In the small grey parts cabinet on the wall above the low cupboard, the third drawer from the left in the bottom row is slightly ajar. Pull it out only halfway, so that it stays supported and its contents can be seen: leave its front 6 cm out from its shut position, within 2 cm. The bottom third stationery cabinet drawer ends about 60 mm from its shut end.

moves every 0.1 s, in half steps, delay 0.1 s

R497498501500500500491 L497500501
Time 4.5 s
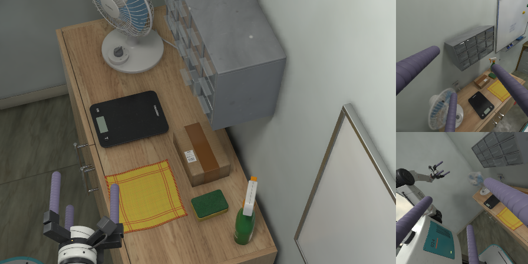C556 R451783405493510599599491508116e402828278 L416763560596519481480505402116e374731479

R507500511499504497500
R525504524499512495482 L496498502
R543510545497520493500
R557516560495528492491
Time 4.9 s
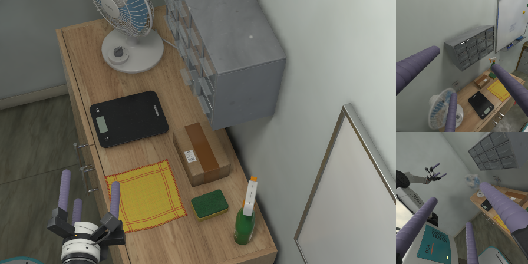C556 R456784409499511599599488502097e403826278 L416763560596519481480505402116e374731479

R557518565496530491500 L496500502
R545518560496526491500
R538518553496524491500
R531514545498522492491
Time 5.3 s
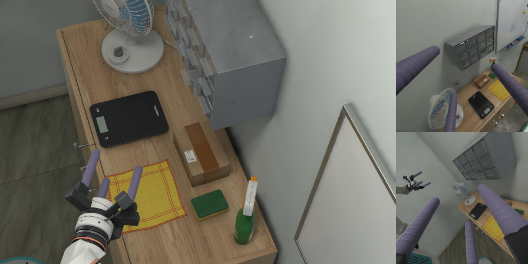C556 R467789423519514597597482484088e410816280 L416763560596519481480505402116e374731479

R519510535499518495500
R511510528500514496500
R512508526500512496500
R512508526498510496500
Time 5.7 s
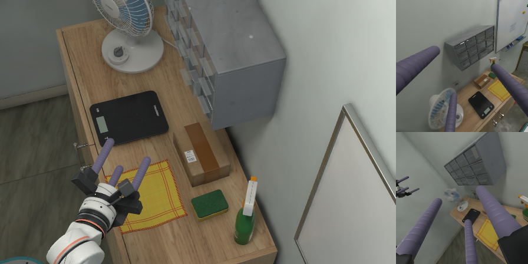C556 R472792430531513594593477472079e416810282 L415763560596519481480505402116e374730479

R511508525498510496500
R512508523499512497491
R511508525499512497500
R508508526499510495500
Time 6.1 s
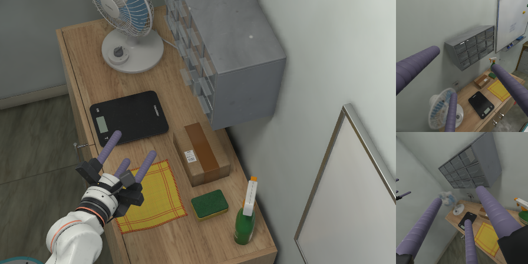C556 R475794436539513591590475465075e421804285 L415763560596519481480505402116e374730479

R509510524499510495500
R509510524499512497500
R508506526499510497500
R508508526498510496500
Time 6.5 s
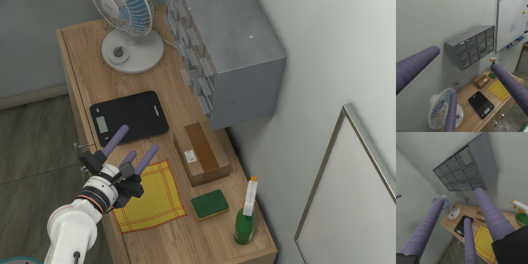C556 R478797443547513587586472458070e428797291 L415763560596519481480505402116e374730479

R508508526499512495490
R510512534499516495500
R512518545497518493500
R513520552498520492500
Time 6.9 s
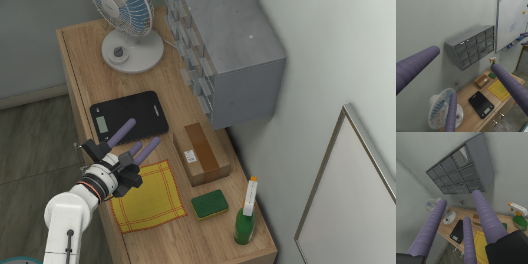C556 R481800450556513582580467450060e438791301 L415763560596519481480505402116e374730479

R513520555498522492491e572480586
R511520558498524492500e579492602
R510524560496524491491e578500615
R509524559496526491500e572504621
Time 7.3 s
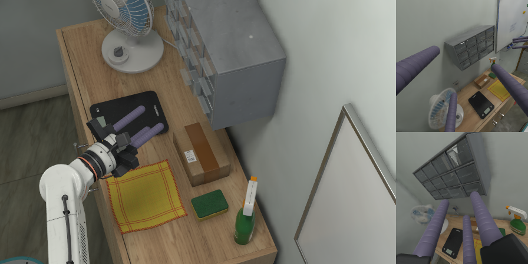C556 R484804462568511572570463439045e450789316 L415763560596519481480505402116e374731479

R506524560498526492500e562508624
R505522561496524491490e552514627
R503522560496524491500e541518630
R501520559497526489500e530520635
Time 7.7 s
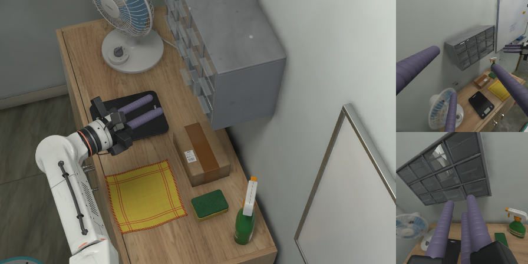C556 R486810477582507556553456428032e465791350 L415764561596519481480505402116e374730479

R500520558496526491500e520520629
R499520560496524491500e508518626
R497518559498524492500e493500627
R496514549498522492500e483484609
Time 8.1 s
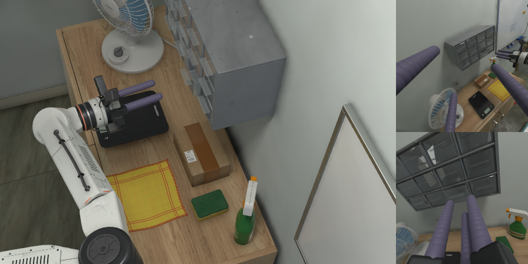C556 R486815490591503542538452421032e467794371 L415764561596519481480504402116e374730479

R496508537497516493500
R496504521499510497500
hold
hold
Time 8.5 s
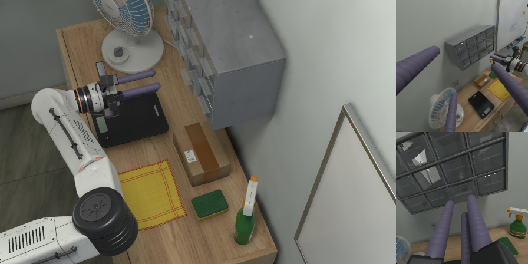C556 R485817498595500532528450418032e463791390 L415764561596519481480504402116e374730478

R500496493500500500500
R499498497
hold
R512498503
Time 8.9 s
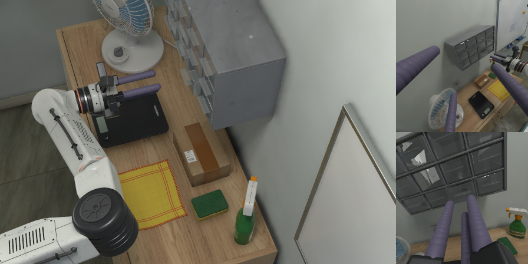C556 R485817497595500532528450418032e463791390 L415764561596519481480504402116e374730479

R536498506
R556498508
R564500511
R556498513
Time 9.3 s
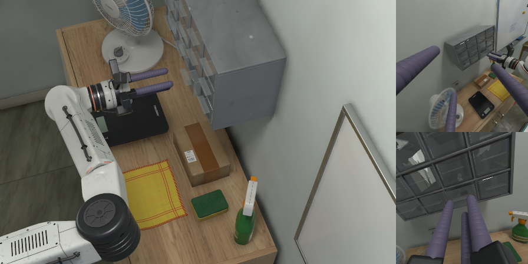C556 R497817500595500531527450418032e465796388 L415764561596519481480504402116e374731478

R540498510
R525498506
R513496501
R505496499
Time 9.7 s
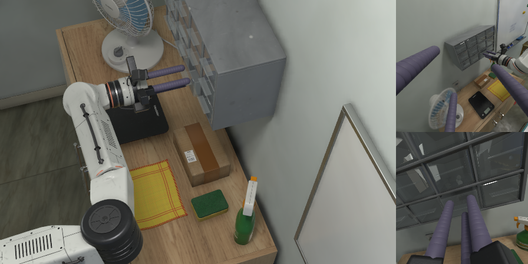C556 R504817502595500532527450418032e466799388 L415764561596519481480504402116e373730479

hold
R499498497
R499498497500500500468
hold
hold
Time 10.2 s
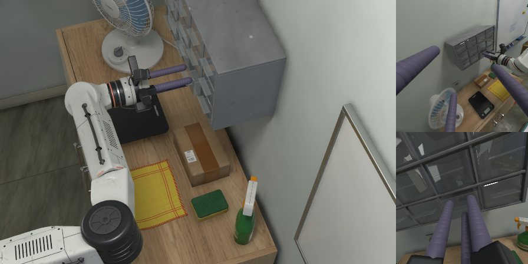C556 R504817502595500532528450418032e466799388 L415764561596519481480504402116e373730478

hold
hold
hold
R496498495
R490498494
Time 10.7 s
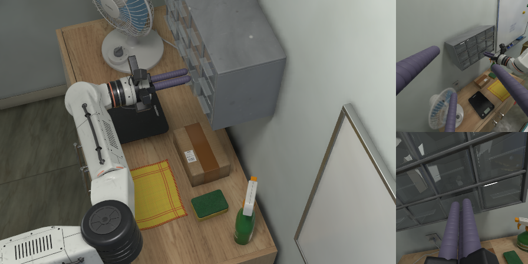C556 R504817502595500532528450418009e466799388 L415764561596519481480504402116e373730478

R482498491
R474498489
R466498486
R464498485e499496502
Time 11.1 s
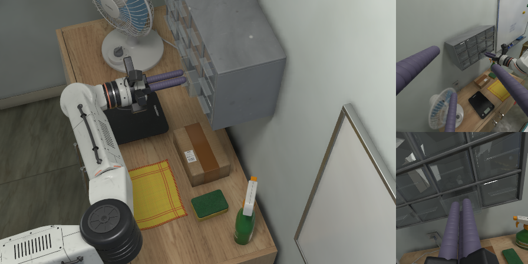C556 R501817501595500532528450418009e465798388 L415764561596519481480504402116e373730478

R468498487
R476498490
R484498492
hold
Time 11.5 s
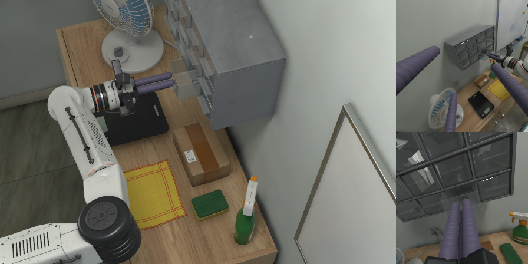C556 R494817499595500532527450418009e465795388 L415764561596519481480504402116e374730479

hold
R498498496
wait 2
R497496493
hold
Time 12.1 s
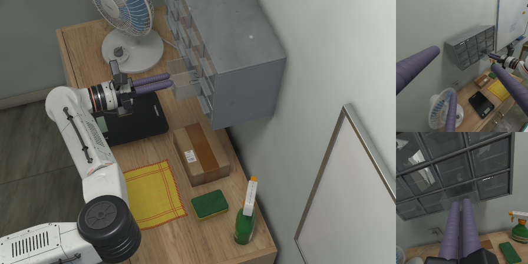C556 R493817499595500532528450418009e465795388 L415764561596519481480504402116e374730479

R497496493
hold
hold
R500496496500500500519
hold
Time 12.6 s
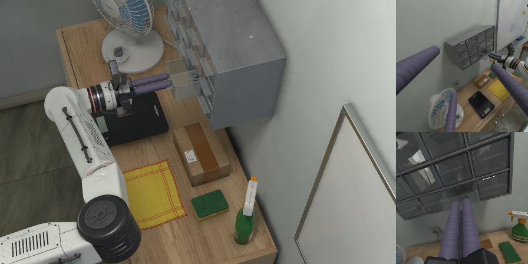C556 R493817499595500532528450418009e465795388 L415764561596519481480504402116e374730478

hold
hold
R495498497501500498522
R479498492
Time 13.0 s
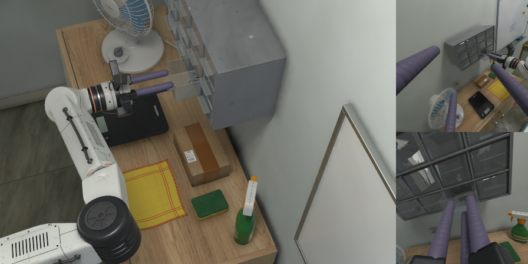C556 R493817498595500532528450418033e465795388 L415764561596519481480504402116e374730478

R458498484500500500540
R434498474
R415498470500500500540
R407496469500500500531
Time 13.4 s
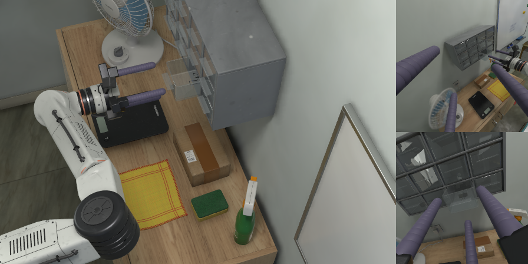C556 R485817495595500532528450418085e463790389 L415764561596519481480504402116e373730479

R408498467
R423500472
R447498479
R472498488
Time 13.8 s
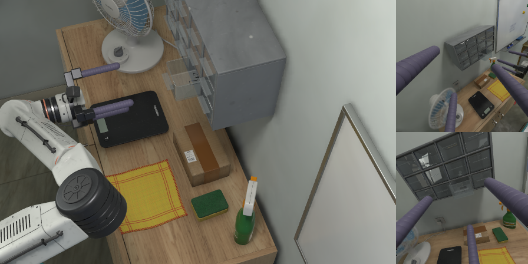C556 R465817489594500533528450418116e456777394 L415764561596519481480504402116e374730479

hold
hold
R498498496
hold
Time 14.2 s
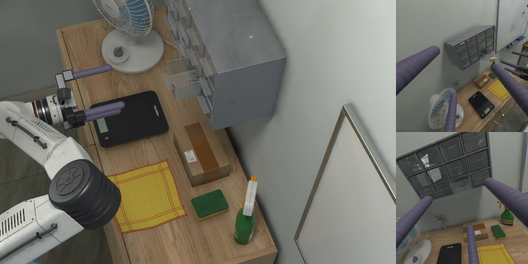C556 R462817488595500532528450418116e454774396 L415764561596519481480504402116e374730478

hold
hold
hold
hold
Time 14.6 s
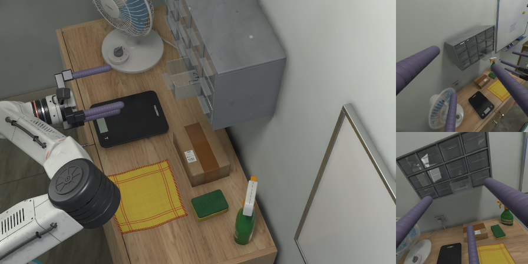C556 R462817488595500532528450418116e454774396 L415764561596519481480504402116e374730479

hold
hold
hold
hold
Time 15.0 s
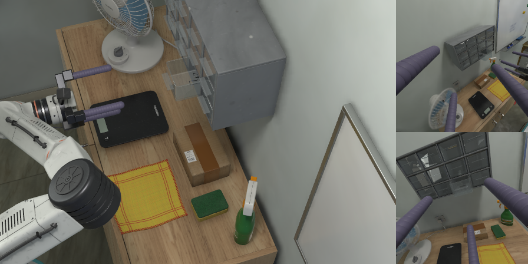C556 R462817488595500532528450418116e454774396 L415764561596519481480504402116e374730479

hold
hold
hold
hold
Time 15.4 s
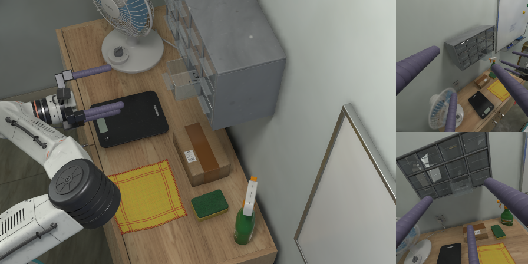C556 R462817488595500532528450418116e454774396 L415764561596519481480504402116e374730479

done
